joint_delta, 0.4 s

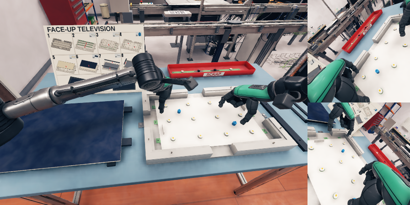R joints 81 100 -83 127 91 -44 -1, 408 -319 80, -1 5 -100, 89 46 1, 49, tips 15 4 125, 15 93 125, 6 44 75, -10 40 66, -22 39 59. L joints 79 20 -79 103 46 -73 57, 481 -93 81, -1 -6 -100, -89 45 -2, 46, tips 15 -5 124, 15 -88 125, 7 -43 74, -10 -40 66, -21 -39 59. Torso joints 259. Base. Head -6 40. Camera 131 -9 445, 69 -8 -72, -10 -99 1

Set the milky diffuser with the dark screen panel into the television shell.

R486442511543403506699474t500517500i500481500m500500500r500500500l501500499 L449706551640532545495475t500483500i500519500m500500500r500500500l500500500 B500500500 E500499
